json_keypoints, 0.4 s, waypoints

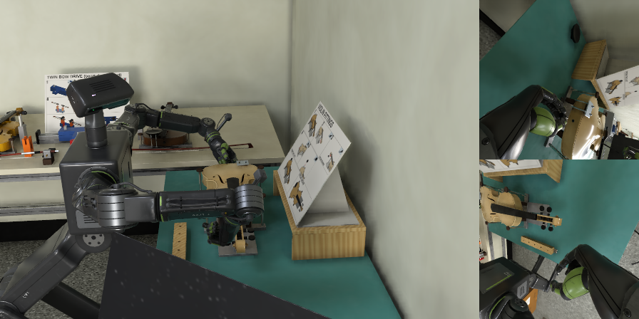R 344 -372 241, -78 59 -19, 39 22 -90, 8, tips 15 30 124, 15 64 125, 7 44 74, -10 40 66, -21 39 59. L 433 372 103, 1 -100 1, -64 0 77, 3, tips 16 -38 124, 24 -58 125, 6 -54 125, -10 -43 56, -22 -41 51. Base. Camera 372 -1656 931, 5 92 -38, 100 -6 -2
{"right": {"points": [437.4, -443.1, 264.6, 338.1, -375.0, 254.0, 349.1, -368.8, 228.6], "thumb": [15.2, 30.2, 124.2], "index": [15.4, 63.6, 125.0], "middle": [6.7, 43.6, 74.2], "ring": [-10.1, 40.1, 65.8], "little": [-21.1, 39.4, 59.2]}, "left": {"points": [431.7, 491.9, 102.0, 425.4, 371.9, 112.1, 440.2, 371.9, 94.2], "thumb": [15.6, -37.7, 123.9], "index": [23.9, -57.7, 125.0], "middle": [6.3, -54.2, 124.8], "ring": [-10.0, -43.3, 55.8], "little": [-21.7, -41.4, 51.2]}, "base": [0.0, 0.0, 0.000]}

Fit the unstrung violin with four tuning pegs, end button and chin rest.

{"right": {"points": [437.2, -443.0, 264.5, 337.8, -375.0, 254.3, 349.0, -368.6, 228.5], "thumb": [15.2, 30.3, 124.2], "index": [15.6, 64.0, 125.7], "middle": [6.6, 43.6, 74.2], "ring": [-10.2, 40.3, 65.3], "little": [-20.9, 39.6, 58.9]}, "left": {"points": [436.7, 487.0, 100.2, 431.8, 367.0, 108.9, 444.6, 367.0, 93.5], "thumb": [16.3, -47.7, 120.7], "index": [22.4, -51.2, 122.8], "middle": [6.0, -50.9, 123.0], "ring": [-10.4, -42.9, 55.7], "little": [-21.3, -41.4, 51.2]}, "base": [0.1, -0.2, 0.000]}
